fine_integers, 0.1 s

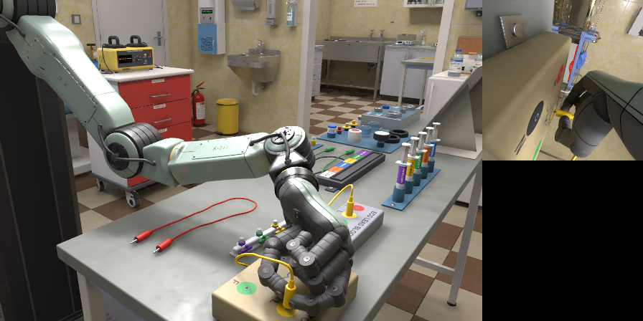R 820 -3 59, 8 -90 -42, 100 9 1, 0, tips 20 44 126, 25 68 130, 8 54 76, -13 52 67. Base. Camera 1053 -318 375, -66 68 -33, 72 70 1
82039,-271,5919,14430,15688,-9130,0,1982,4412,12601,2485,6811,13029,844,5381,7563,-1345,5180,6734,0,0,0

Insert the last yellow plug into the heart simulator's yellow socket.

81821,-335,4610,14375,15783,-9253,0,2508,6706,11275,2969,4359,11329,842,5382,7508,-1343,5184,6725,-21,0,2
